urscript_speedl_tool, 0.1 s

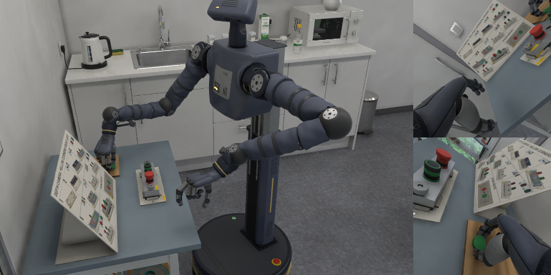R -434 872 1371, 0 100 0, -18 0 -98, 28, tips 15 24 124, 24 67 126, 6 67 125, -10 40 63, -21 39 56. L -61 775 983, -25 94 -25, 95 29 13, 66, tips 15 -6 125, 24 -87 125, 7 -87 125, -10 -40 66, -21 -39 59. Base. Camera 897, -1 48 88, 100 2 0

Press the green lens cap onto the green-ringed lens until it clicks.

speedl(in_tool([0.000, 0.000, 0.000, 0.00, 0.00, 0.00]), a=5) # right
rq_move(219) # right
set_thumb([0.000, 0.000, 0.000]) # right
set_index([0.000, 0.000, 0.000]) # right
set_middle([0.000, 0.000, 0.000]) # right
set_ring([0.001, -0.001, -0.023]) # right
set_little([-0.006, -0.002, -0.012]) # right
speedl(in_tool([0.000, 0.000, 0.000, 0.00, 0.00, 0.00]), a=5) # left
rq_move(80) # left
set_thumb([0.000, 0.000, 0.000]) # left
set_index([0.000, 0.000, 0.000]) # left
set_middle([0.000, 0.000, 0.000]) # left
set_ring([0.000, 0.000, 0.000]) # left
set_little([0.000, 0.000, 0.000]) # left
set_base([0.000, 0.000, 0.00])
